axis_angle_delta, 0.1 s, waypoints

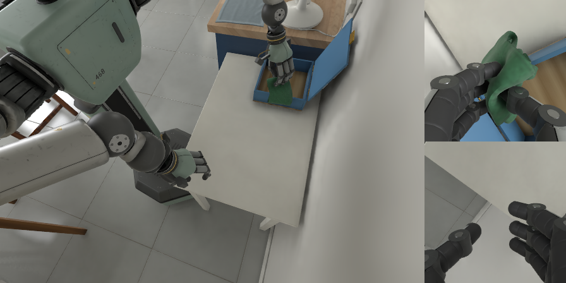R 476 -150 240, 15 21 -97, 55 79 26, 30, tips 0 -25 145, 23 23 147, 0 23 146, -23 23 147. L 556 330 183, 32 -17 -93, -82 43 -37, 7, tips 0 12 146, 23 -3 146, 0 -13 148, -23 -6 146. Base. Camera 665 -262 829, -29 34 -89, 87 49 -10

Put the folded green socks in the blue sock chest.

right position: 0.0 -0.1 0.0; rotation: 0.66 -0.74 -0.08 0.7; gripper: 3.0; thumb: 0.0 -0.1 0.0; index: 0.0 0.0 0.0; middle: 0.0 0.0 0.0; ring: 0.0 0.0 0.0
left position: 1.9 7.2 -0.7; rotation: -0.04 -0.12 0.99 16.7; gripper: 0.0; thumb: 0.0 -1.0 -0.4; index: 0.0 0.4 -0.2; middle: 0.0 0.8 -0.2; ring: 0.0 0.4 -0.2
base: 0.0 0.0 0.0
